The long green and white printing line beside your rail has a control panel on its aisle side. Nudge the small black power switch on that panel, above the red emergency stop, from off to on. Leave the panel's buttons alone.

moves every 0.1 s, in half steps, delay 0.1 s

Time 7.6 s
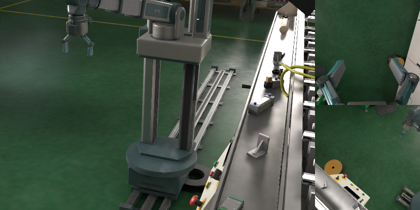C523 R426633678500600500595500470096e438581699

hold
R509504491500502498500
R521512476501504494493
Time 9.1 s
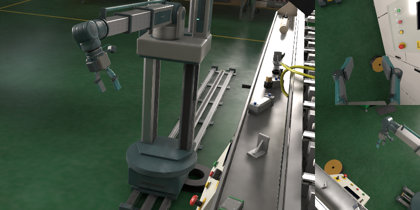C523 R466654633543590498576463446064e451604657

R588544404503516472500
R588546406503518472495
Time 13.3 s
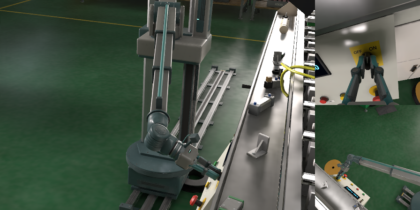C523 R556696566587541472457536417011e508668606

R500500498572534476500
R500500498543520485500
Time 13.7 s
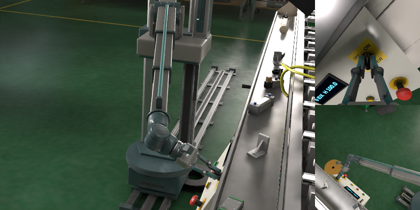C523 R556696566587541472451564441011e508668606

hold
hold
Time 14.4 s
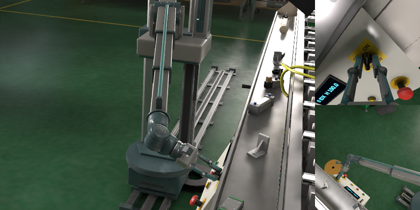C523 R556696565587541472451565441029e508668605

hold
R498498502500500500529
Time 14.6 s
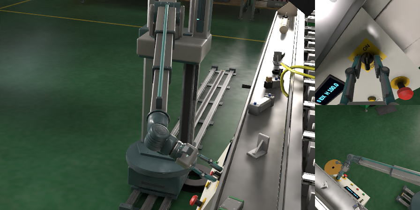C523 R556696565587541472451565441029e508668606

R483492506
R461482512500500500540
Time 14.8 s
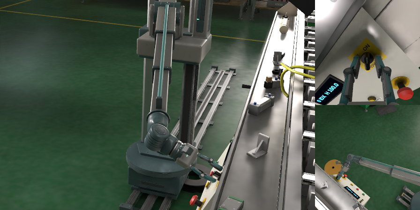C523 R556696565587541472451565441039e508668606

R434470521500500500540
R416460527500500500537
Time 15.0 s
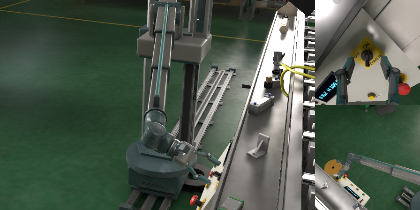C523 R551694567587541472451565441072e503665607

R405454532
R405454532
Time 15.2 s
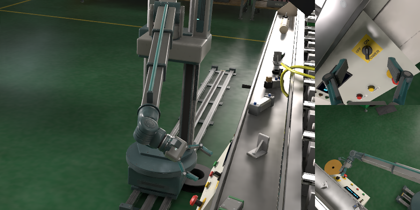C523 R543690570587541472451565441096e496662610

R418462527
R440474519
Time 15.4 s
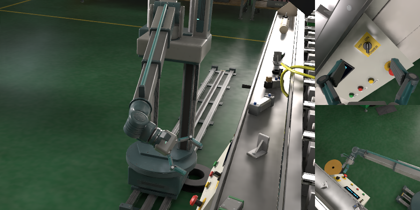C523 R536687572587541472451565441096e492660612

R465484510
hold
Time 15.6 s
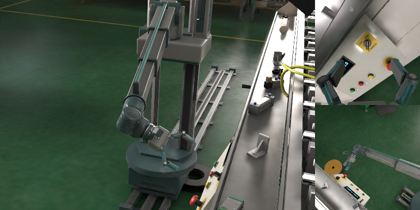C523 R531685573587541472451565442095e486657613

hold
R500500500
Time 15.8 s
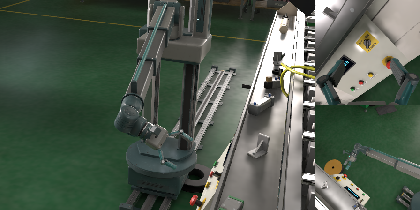C523 R530684574587541472451565441095e485656614

hold
hold
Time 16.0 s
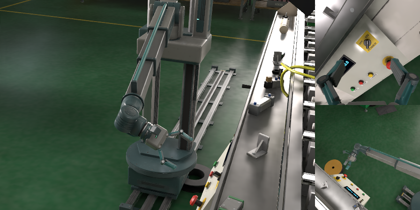C523 R530684574587541472451565441096e485656614

hold
hold
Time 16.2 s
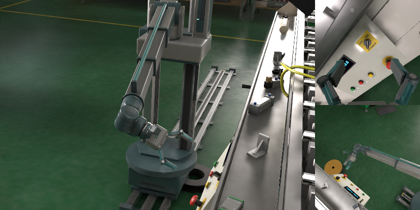C523 R530684574587541472451565441096e485656614

hold
hold
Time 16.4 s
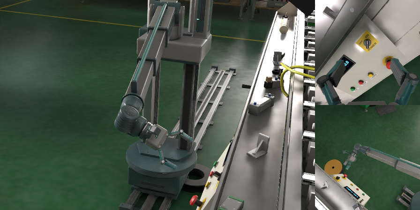C523 R530684574587541472451565441095e485656614

done
